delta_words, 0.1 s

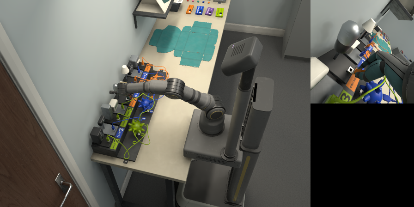R -245 1372 1209, -8 100 2, 28 0 96, 2, tips 13 29 104, 13 50 106, 6 37 56. Base. Camera 1491, -5 77 64, 100 7 0

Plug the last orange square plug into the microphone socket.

R left 6 up 1 away 1 tipaway 0 close 2t501505498i501494498m500500500 B500500500
